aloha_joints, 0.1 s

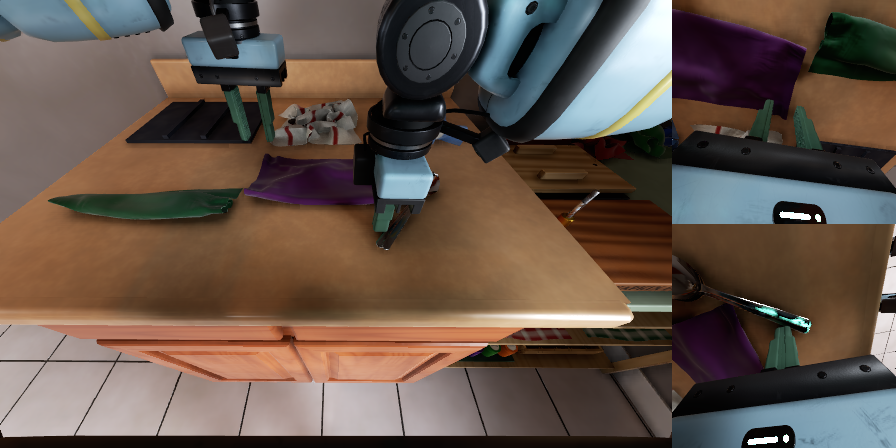R joints 145 25 -89 107 109 -93 -6, 452 -65 918, 0 0 -100, -100 2 0, 0. L joints 149 21 -94 72 109 -102 50, 589 128 985, 0 3 -100, 4 100 3, 30. Torso joints 261. Base. Head 0 49. Camera 236 0 1158, 66 0 -75, 0 -100 0
[2.607, 0.366, -1.633, 1.262, 1.895, -1.786, 0.873, 0.27, 2.528, 0.435, -1.561, 1.867, 1.905, -1.624, -0.110, 0.00, 0.261, 0.000, 0.000, 0.000, 0.001, 0.848]

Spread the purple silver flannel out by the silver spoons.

[2.607, 0.366, -1.634, 1.262, 1.895, -1.786, 0.873, 0.27, 2.529, 0.471, -1.555, 1.910, 1.909, -1.628, -0.101, 0.02, 0.261, 0.000, 0.000, 0.000, 0.003, 0.848]
